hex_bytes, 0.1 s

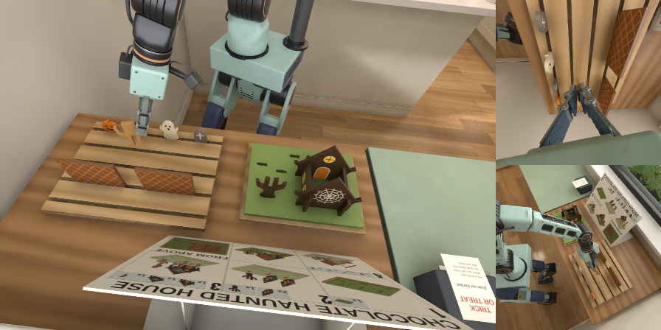R -215 433 409, -33 94 -6, 16 0 -99, 7. Camera 545, 5 81 58, 100 -7 0

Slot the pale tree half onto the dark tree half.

8A38727837A281973FFFC
